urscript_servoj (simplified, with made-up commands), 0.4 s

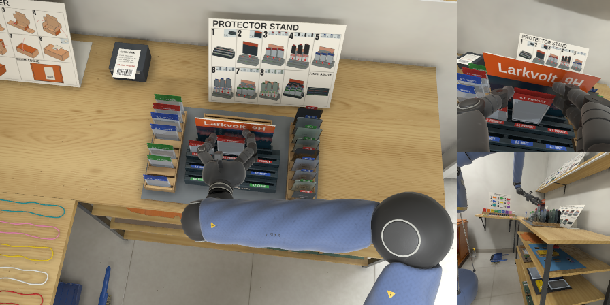R joints 124 15 -131 114 -71 -44 -77, 910 -114 1090, 88 -21 -42, -16 -98 14, 73, tips 0 -49 177, 15 45 178, -15 49 178. Torso joints 643. Base. Camera 447 -66 2200, 36 -3 -93, -10 -100 0
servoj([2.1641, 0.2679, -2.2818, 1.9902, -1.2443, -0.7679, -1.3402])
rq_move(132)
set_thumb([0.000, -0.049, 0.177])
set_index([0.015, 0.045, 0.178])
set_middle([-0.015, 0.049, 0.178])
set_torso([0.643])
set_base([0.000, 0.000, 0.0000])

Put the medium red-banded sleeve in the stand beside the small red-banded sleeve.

servoj([2.1502, 0.2645, -2.2867, 1.9874, -1.2438, -0.7807, -1.3340])
rq_move(158)
set_thumb([0.000, -0.047, 0.177])
set_middle([-0.015, 0.045, 0.178])
set_base([0.000, 0.000, 0.0001])
